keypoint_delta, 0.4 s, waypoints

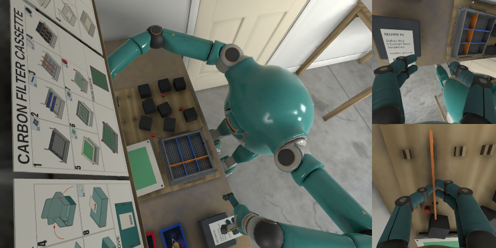R -252 961 494, 0 100 -1, 95 0 30, 1, tips 0 -9 146, 12 9 147, -12 8 147. L 245 818 44, -13 94 30, -28 -33 90, 67, tips 0 43 145, 12 -42 147, -12 -42 147. Base. Camera 1004, 10 91 41, 99 -11 0

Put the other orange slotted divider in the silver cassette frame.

R504496501498499501490500498t500513494i500493496m500489496 L500500500501501496499499504t500500500i500500500m500500500 B500500500
